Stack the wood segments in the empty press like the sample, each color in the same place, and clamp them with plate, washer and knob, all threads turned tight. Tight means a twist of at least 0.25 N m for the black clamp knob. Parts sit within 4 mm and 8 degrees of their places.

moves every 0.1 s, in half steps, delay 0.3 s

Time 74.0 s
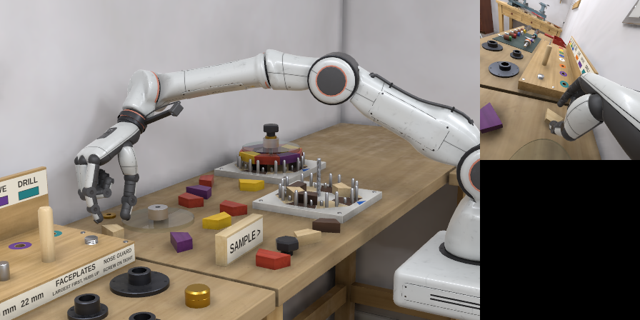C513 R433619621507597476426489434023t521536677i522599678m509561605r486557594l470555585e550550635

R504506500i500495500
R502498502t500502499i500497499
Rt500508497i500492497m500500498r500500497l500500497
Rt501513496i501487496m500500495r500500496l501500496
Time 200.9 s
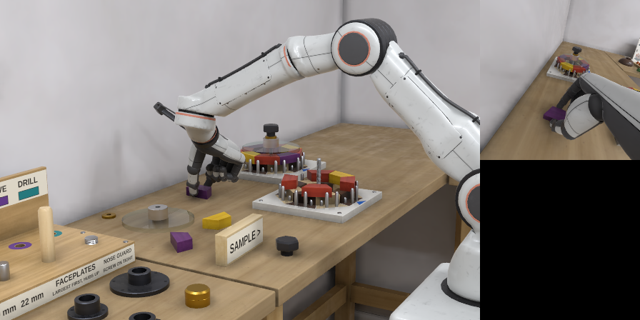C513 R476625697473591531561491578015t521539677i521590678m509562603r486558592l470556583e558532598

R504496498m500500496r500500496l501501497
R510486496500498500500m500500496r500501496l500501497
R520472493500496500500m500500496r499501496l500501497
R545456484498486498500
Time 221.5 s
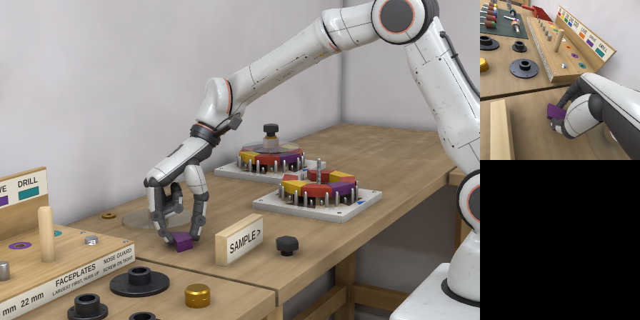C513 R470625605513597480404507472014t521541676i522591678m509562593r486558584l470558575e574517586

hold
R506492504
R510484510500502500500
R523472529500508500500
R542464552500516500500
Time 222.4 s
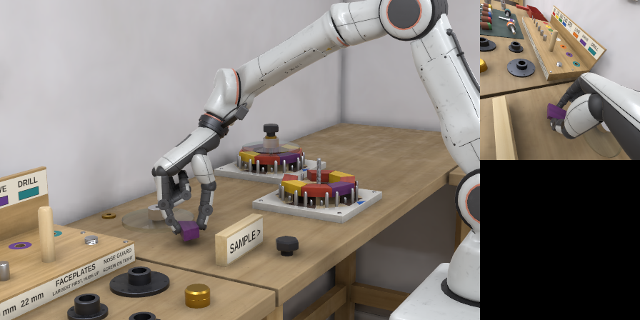C513 R475619612511597480403507478015t521541676i522591678m509564589r486560580l469559572e579514586

R581468600500546498500
R581472600500546498500
R581478600502548498500
R581482600502550498500
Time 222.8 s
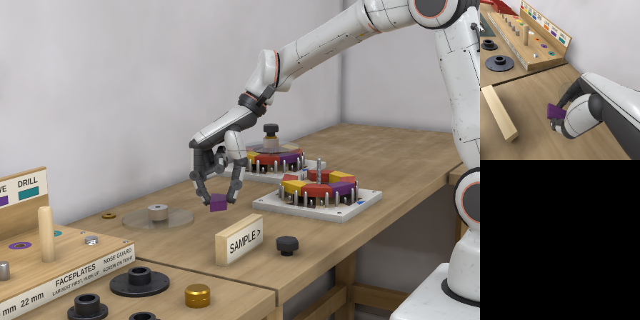C513 R490611632504597477400506507015t521541676i522591678m509564589r486560580l469559572e591510584

R583486600502548498500
R583490602502548498500
R581494602502546498500
R581498602504542498500
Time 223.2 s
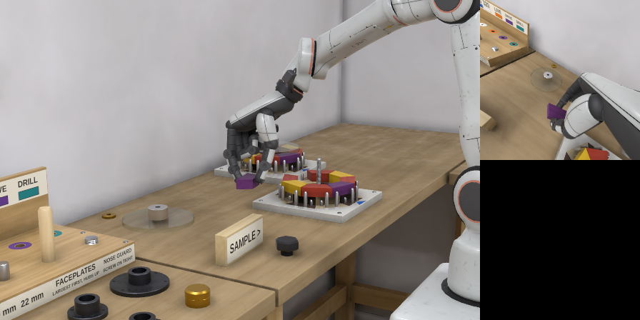C513 R507606655495597476409506542015t521541676i522591678m509564589r486560580l469559572e600508582

R577504597504536498500
R570508587502530498500
R553512568502522498500
R534512544504514498500
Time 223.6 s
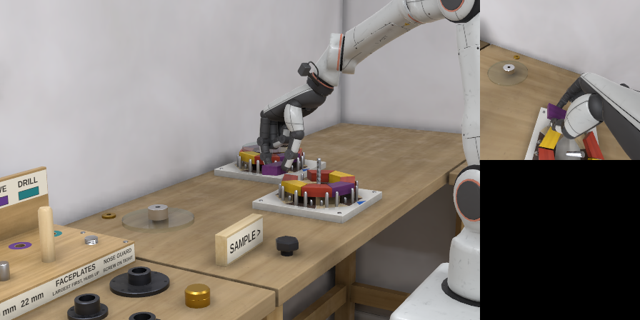C513 R524605677487597479429506570015t521541676i522591678m509564589r486560580l469559572e603508583

R517508521
R506504506502502498500
R500500500
hold
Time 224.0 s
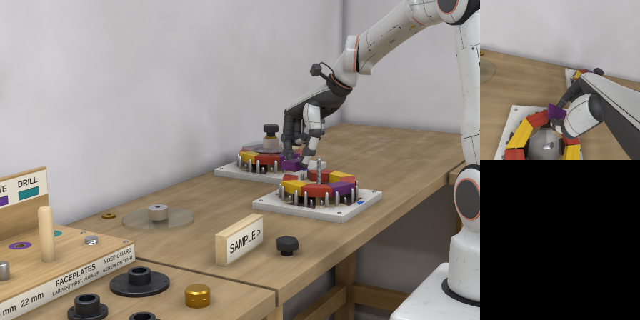C513 R535607693484597481442506581015t521541676i522591678m509564589r486560580l469559572e603509589

hold
hold
hold
R500498498
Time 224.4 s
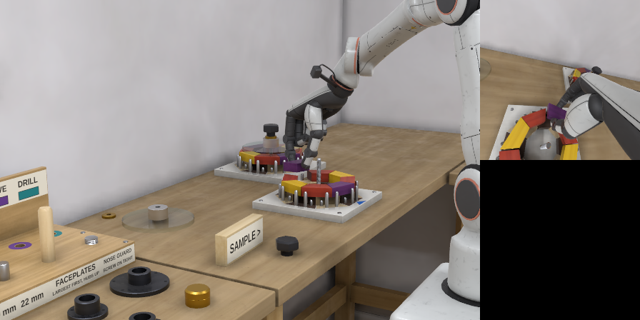C513 R536608694484597482443506582015t521541676i522591678m509564589r486560580l469559572e603509589

hold
R500498498
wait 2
R502500498
R502506498
R502510498
R502510496
R504506494
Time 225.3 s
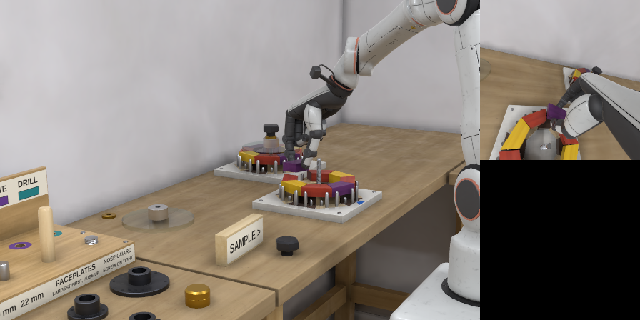C513 R536608693485597482443506582015t521541676i522591678m509564589r486560580l469559572e603509589

R506504492
R508502492
R506502492
R504504494
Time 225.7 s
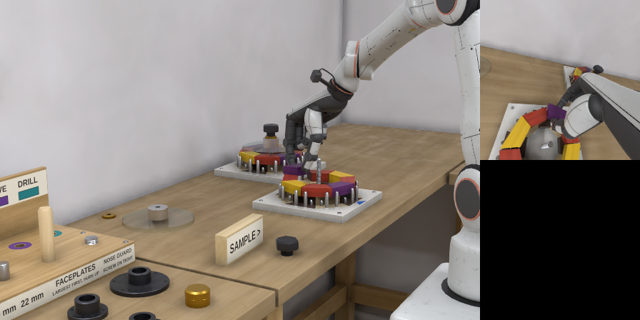C513 R536610693485597482443506582015t521541676i522591678m509564589r486560580l469559572e603509589

R502508498
R500510500
R500512500
R500510500
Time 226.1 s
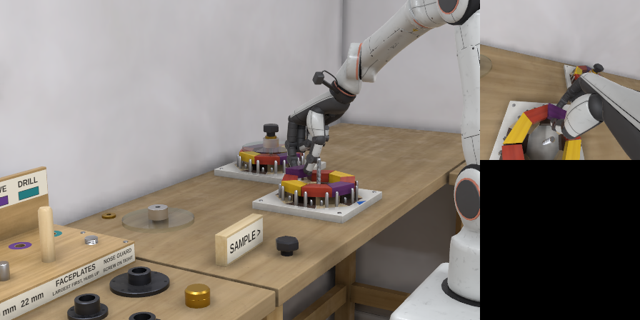C513 R537611692484597482443506582015t521541676i522591678m509564589r486560580l469559572e603509588

R500508500
R500504500
hold
hold
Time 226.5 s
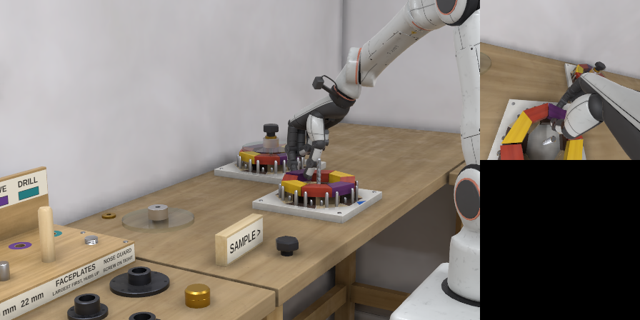C513 R537614692485597482443506582015t521541676i522591678m509564589r486560580l469559572e603509589

Rt501512497i502487496
R500498500t500505499i500495499
R500496500t500499500i500501500
Rt500499500i500501500
R500496498t500498500i500502500
R500496498t500498500i500502500
R502492498t500495500i500505500m500499502r500499501l500499501
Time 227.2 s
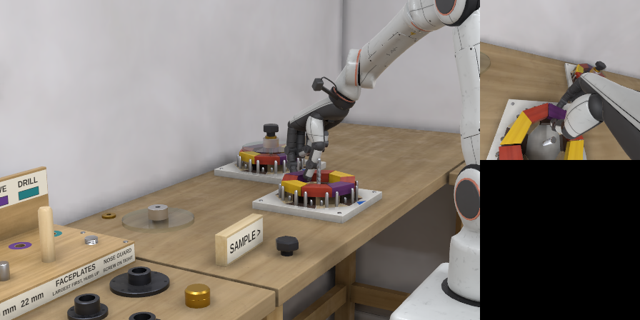C513 R537614692485597482443506582016t521540677i521592679m509564589r486560580l469559572e603510590

R502486498t500490500i500510500m500499507r500500505l501498505
R502476498t500490500i500510499m500499508r500498505l500498504
R498468496m500500509r500498510l501498508
R479464487502502498500m499500508l500499505
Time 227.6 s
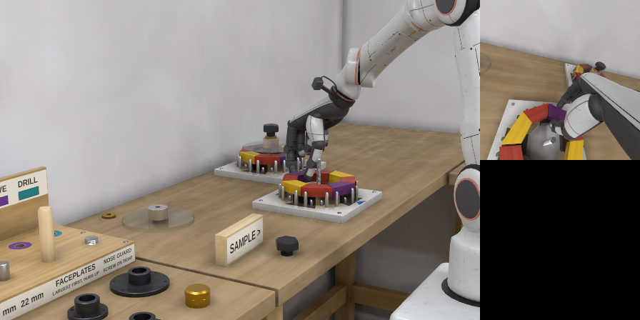C513 R537614692485597482443506582020t521538677i522595679m509564589r486560580l469559572e603510590

R457468474m499499507r500499506l501500504
R428476457502506498500m500499505r500500503l501500502
R407482446504508496500m500500503r500500503l501500502
R399490443506510494500l500500502
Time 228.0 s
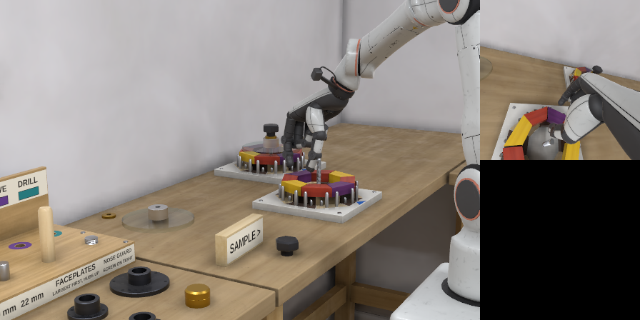C513 R535608691485597483443505582034t521528677i521605678m509562600r486557590l469556580e603509587

R403494446506510494500l500500502
R407498448506510496500
R409502448506512496500l501499501
R405504446506512496500l501499501
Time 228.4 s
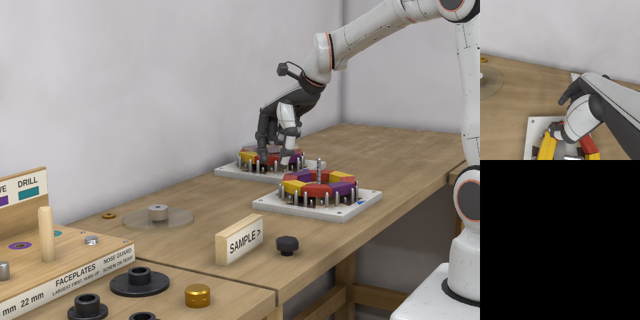C513 R517604681487598486448505585035t521528677i522605678m509562605r486557593l469556583e601508581

R399508445506512494500
R395514441506514492500
R391518439506514492500
R393520441506514494500
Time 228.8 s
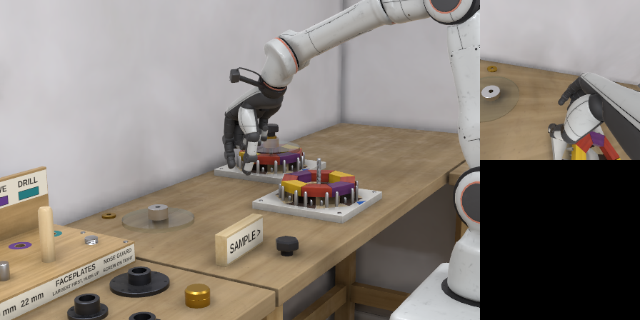C513 R496604669491599492456503590035t521528677i522606678m509562605r486557594l470556584e595509580

R395524443506512494500
R405526448504510496500
R420524456504506496500
R446518468502504498500
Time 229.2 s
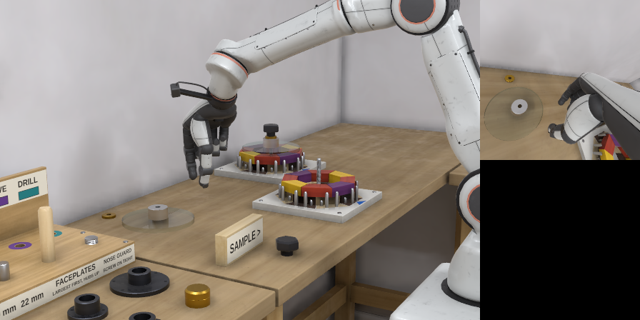C513 R473608656497600497466502594035t521528677i522606678m509562605r486557594l470555585e579513582

R471514481
R490508494
hold
hold
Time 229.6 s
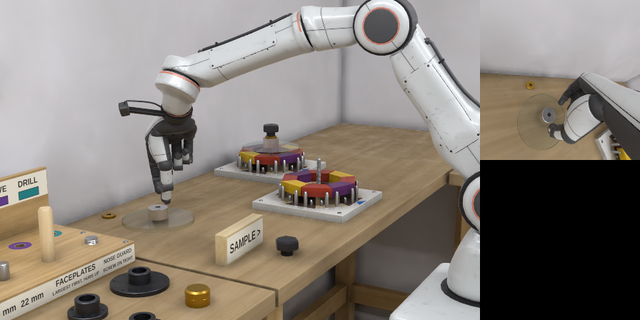C513 R455614646501600500471500596035t521528677i522606678m509562605r486557594l470555585e564522582

hold
hold
R504498500
R506498502
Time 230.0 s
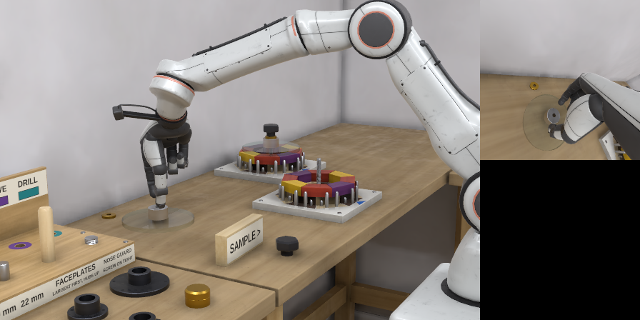C513 R454615645500600500471500596035t521528677i522606678m509562605r486557594l470555585e563522582

hold
hold
hold
R502514500t501505500i500496500
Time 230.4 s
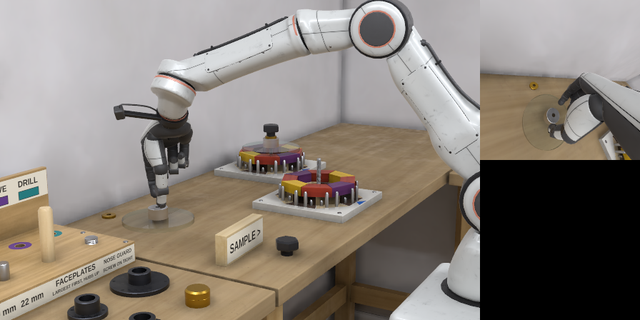C513 R454615645500600500471500596035t521528677i522606678m509562605r486557594l470555585e563522582

R500530502502500500500
R500534502t500505500
R500526500t500504500i500496500
R502514500t500504500
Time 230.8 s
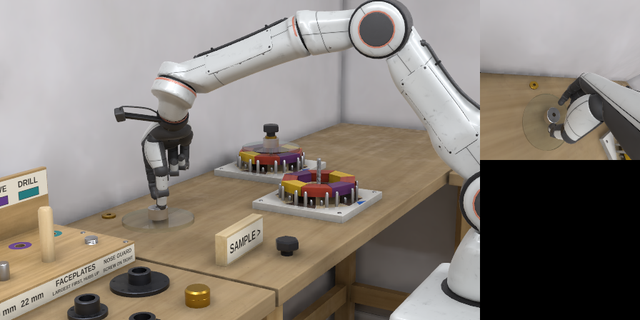C513 R454617645500600500471500596032t521530677i522604678m509562605r486557594l470555585e563522582

Rt500504500i500496500
Rt500504500i499496500
Rt500499500
Ri500496500
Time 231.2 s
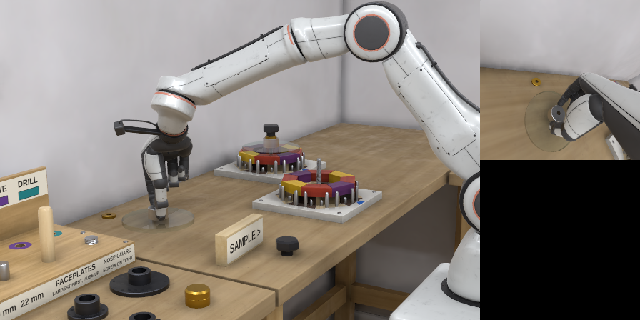C513 R454623646500600500471500596025t521534677i522600678m509562605r486557594l470555585e561524582

Ri500495500
Rt500501500i500499500
Rt501511498i501491498m500500498r500500498l500500498
Rt501522495i502482495m500500495r500500496l501500496
Rt502528492i503474492r500500496
Rm500500495r500500496l501501496
R502496498t502527493i504474492m500500496r500500496l501501496
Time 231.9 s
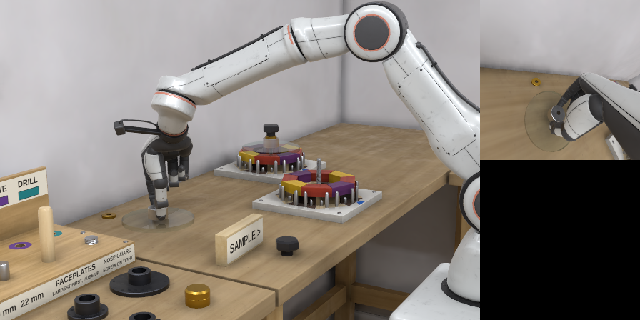C513 R454623646500600500471500596022t521535677i522596678m509562605r486557594l470555584e561524583

Rm500500496r500500496
Rm500500496r500501496l500501497
Ri504473492m500500496r500501496l500501497
Rm500500496r500501496l500501497
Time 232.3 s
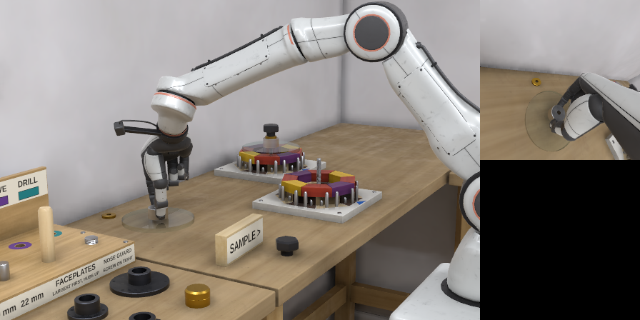C513 R454623646500600500471500596020t521538676i521595678m509562599r486557588l470556579e561524582

R504490502m500500496r500501496l500501497
R510480504
R526462509m500501497r499502498l500501498
R549446516
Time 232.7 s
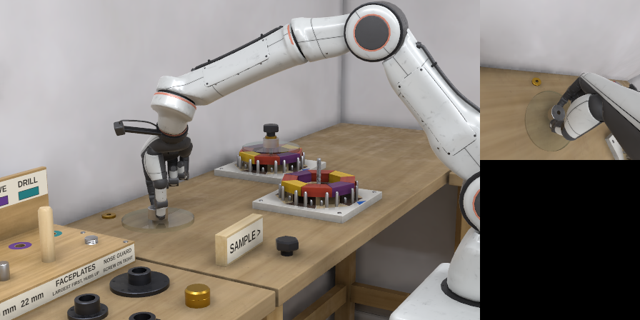C513 R454623645500600500471500596020t521538676i522595678m509562593r486558583l470558575e561524582

R571434525
R591432530m500501499r500502499l500501500
R602434533
R606440535498502498500
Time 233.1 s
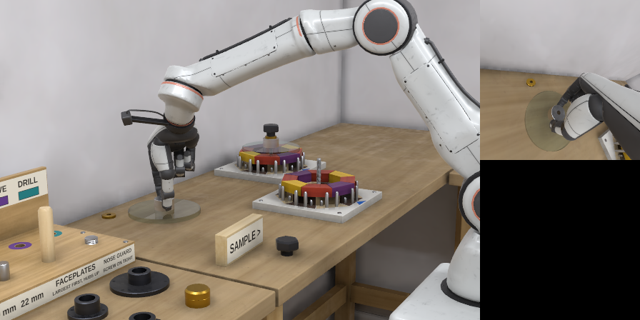C513 R459616647500600500471500596020t521538677i522595678m509563590r486559580l469559573e567520582

R606446535
R610450537
R612452537
R612456537
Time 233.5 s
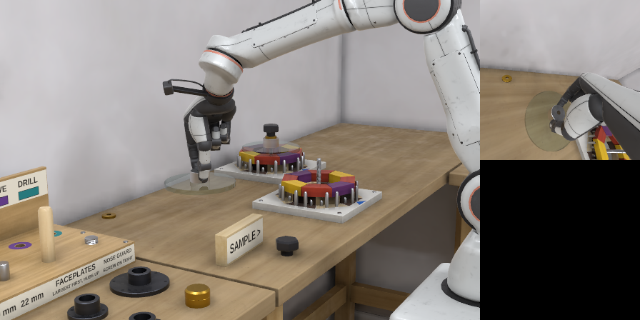C513 R480603655499600500472500596020t521538677i522595678m509564589r486561580l469560572e584511579

R612464537
R616472537
R616482537
R618490539
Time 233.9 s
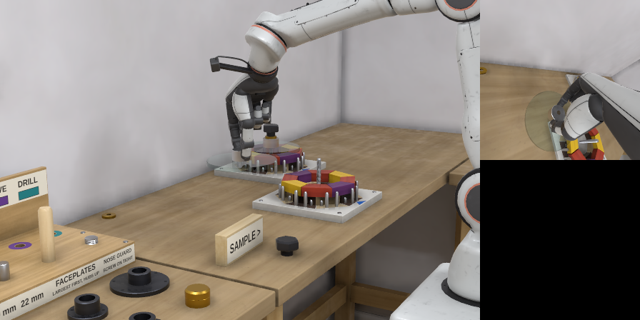C513 R503593663499600500472500596020t521538677i522595678m509564589r486561580l469560572e600507573

R612498537
R598504531
R575508523
R547510514
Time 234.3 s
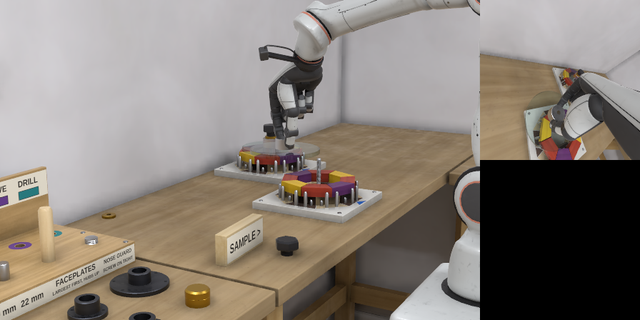C513 R529589672499600499472500596020t521538677i522595678m509564589r486561580l469560572e611505566

R522508507
R508504502
hold
R500496500500500498500
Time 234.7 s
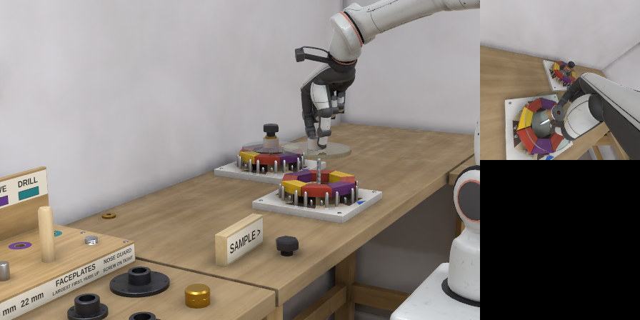C513 R545591678499600500472500596020t521538677i522595678m509564589r486561580l469560572e614505561

hold
hold
R500500498
R498504498
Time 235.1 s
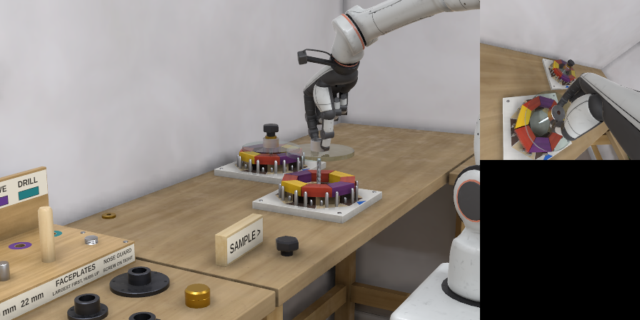C513 R546592678500600500472501596020t521538677i522595678m509564589r486561580l469560572e614505562

R498508498
R500508498
R500508500
R500508500
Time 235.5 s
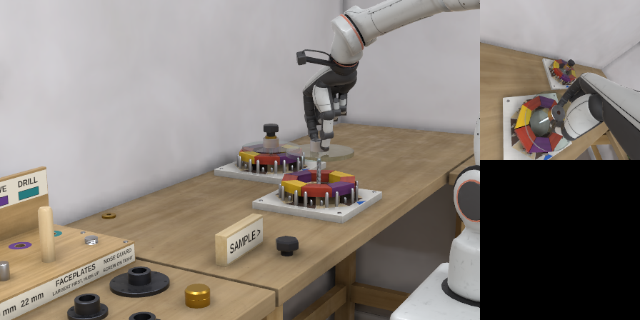C513 R546593678501600499472501596020t521538677i522595678m509564589r486561580l469560572e614505562

R500508498
R502508498
R502508500
R502508500
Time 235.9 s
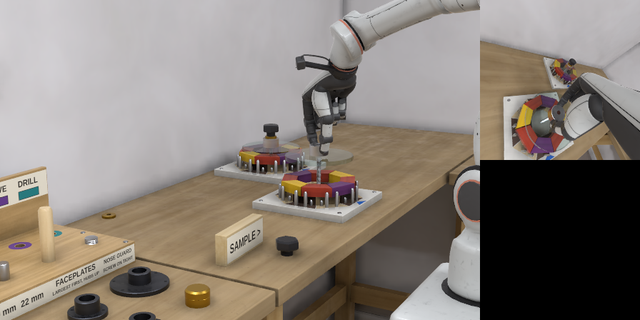C513 R546595678501600499472501596020t521538677i522595678m509564589r486561580l469560572e613505563

R500508498t504527492i504474492
R500508498
R500508500
R502508500
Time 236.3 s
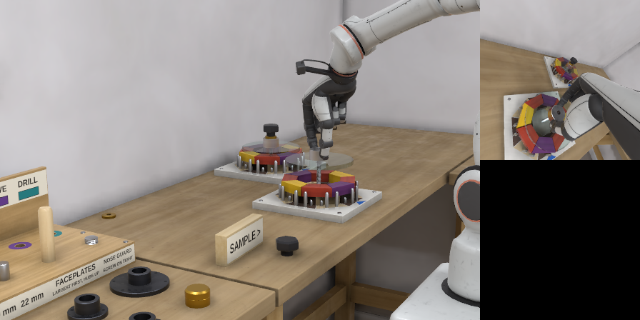C513 R546598678501600499472501596020t521538677i522595678m509564589r486561580l469560572e613505563

R502508498
R502508498
R500508500
R500508500
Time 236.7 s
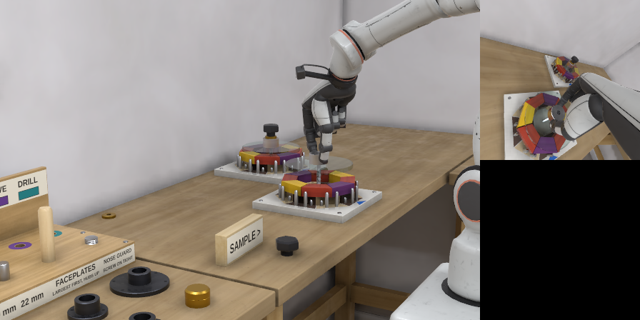C513 R546600678501600499472501596020t522538676i522595678m509564589r486561580l469560572e612505564

R500508498
R502508498
R502508500
R500508500
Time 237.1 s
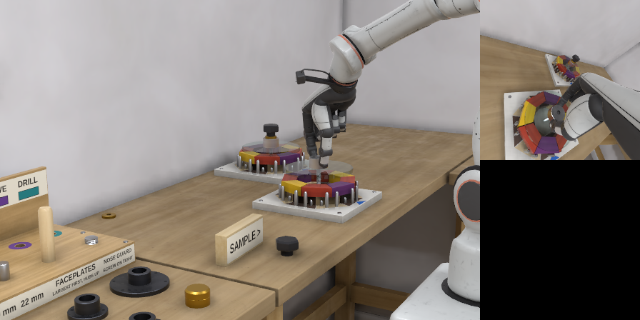C513 R546603678501600499472501596020t522538676i522595678m509564589r486561580l469560572e612505564

R500508498
R502508498
R502508498
R500504500
